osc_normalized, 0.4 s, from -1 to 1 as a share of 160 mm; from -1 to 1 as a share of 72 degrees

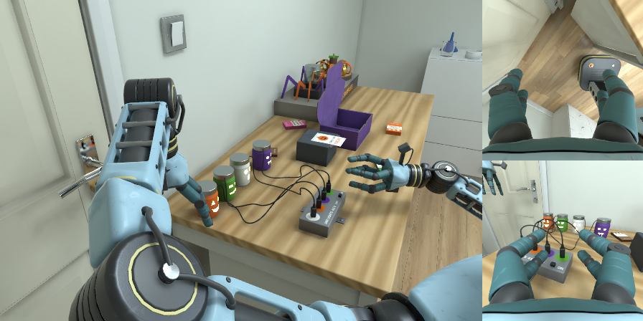R 570 -42 105, 34 94 3, 94 -34 2, 48, tips 19 -33 131, 19 32 131, -19 32 131, -19 -32 131. L 363 439 192, 0 0 -100, 0 -100 0, 112, tips 19 66 131, 19 -66 131, -19 -66 131, -19 66 131. Base. Camera -151 411 576, 86 -18 -47, -21 -98 -2

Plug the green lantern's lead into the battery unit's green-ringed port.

[-0.020, -0.054, 0.223, 0.000, 0.000, 0.000, 0.13, 0.000, 0.000, 0.000, 0.000, 0.000, 0.000, 0.000, 0.000, 0.000, 0.000, 0.000, 0.000, 0.000, 0.000, 0.000, 0.000, 0.000, 0.000, -1.00, 0.000, 0.000, 0.000, 0.000, 0.000, 0.000, 0.000, 0.000, 0.000, 0.000, 0.000, 0.000, 0.000, 0.000, 0.000]
